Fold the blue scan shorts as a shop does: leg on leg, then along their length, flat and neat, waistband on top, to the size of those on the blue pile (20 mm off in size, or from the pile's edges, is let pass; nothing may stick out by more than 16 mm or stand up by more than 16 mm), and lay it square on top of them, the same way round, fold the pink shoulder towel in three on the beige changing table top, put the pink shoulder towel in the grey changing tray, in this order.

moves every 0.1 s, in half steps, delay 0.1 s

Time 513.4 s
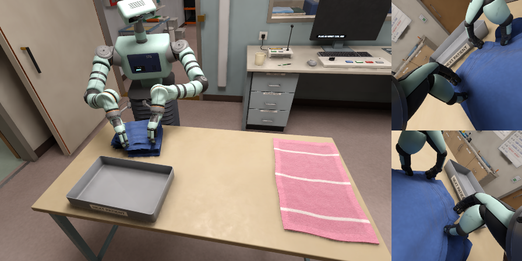C537 R414648435507600497536495407043t513512604i518567605m504567605e354629509 L446648439495600495515505599031t513482604i517439605m503438605e501621518

R499464504t500497500i500499500m500498500 L499464504t500504501
R497460503t500508500i500495500 L499462504500498500500
R493458505501504502500t500520498i500488499m500494499 L500464506502496499500
R484460510503506501500t502531493i500482497m500492498 L503466509502496499500t500499500
R473462514503508501500t499497500i500502500m500501500 L506466513502494499500
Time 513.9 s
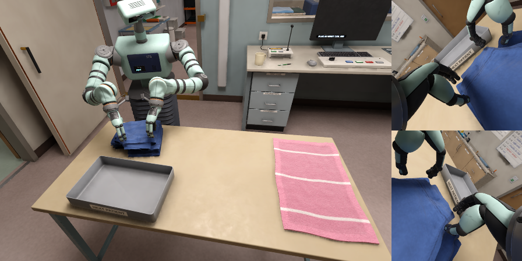C537 R413639435506600497535495406030t513520604i518561605m504564605e355625508 L446639440495600496513505599041t513488605i517434605m503434605e501616517

R465466516503508501500t499487502m500503501 L509466514504494499500
R464468519503508503500 L510468518504494499500
R465468521503510503500 L511470519504494499500
R467470522503510503500 L509470520503496497500
R470474523503508503500 L508472523505496496500
